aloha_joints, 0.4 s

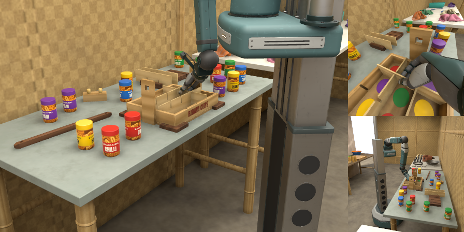R joints 74 75 117 -57 62, 226 -436 63, 62 -21 -76, -49 -86 -16, 5, tips 15 35 125, 20 55 122, 4 55 123. Torso joints 829. Base. Camera 328 1112 572, -4 -93 -37, -100 4 -1
[1.286, 1.308, 2.043, -1.002, 1.091, 0.05, 0.015, 0.035, 0.125, 0.020, 0.055, 0.122, 0.004, 0.055, 0.123, 0.829, 0.000, 0.000, 0.000]

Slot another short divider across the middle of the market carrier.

[1.290, 1.157, 2.190, -0.997, 1.085, 0.27, 0.015, 0.026, 0.124, 0.021, 0.067, 0.125, 0.004, 0.067, 0.125, 0.829, 0.000, 0.000, 0.000]
